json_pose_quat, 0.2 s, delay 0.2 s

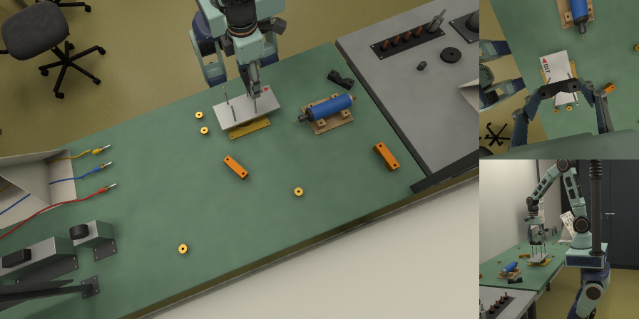R 376 -78 176, 0 0 -100, 100 0 0, 85. Base. Camera 832 -214 789, -37 4 -93, 36 93 -11
{"arm": {"position": [0.376, -0.078, 0.176], "rotation": [0.002, -0.708, -0.706, 0.001], "gripper": 0.085}, "base": [0.000, 0.000, 0.000]}

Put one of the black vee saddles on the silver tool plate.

{"arm": {"position": [0.376, -0.078, 0.168], "gripper": 0.076}}
